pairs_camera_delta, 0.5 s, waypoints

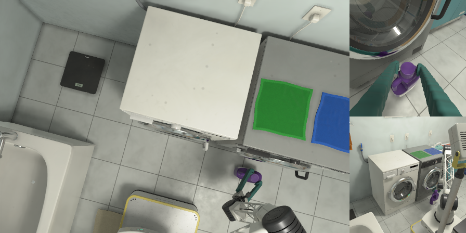R 547 421 1859, 54 -27 80, 55 83 -9, 69. Camera 2171, 1 -10 -99

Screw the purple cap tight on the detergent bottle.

position x=+2 y=-1 z=-3 rotation rx=-22.6 ry=-19.4 rz=-19.0 grip=+10
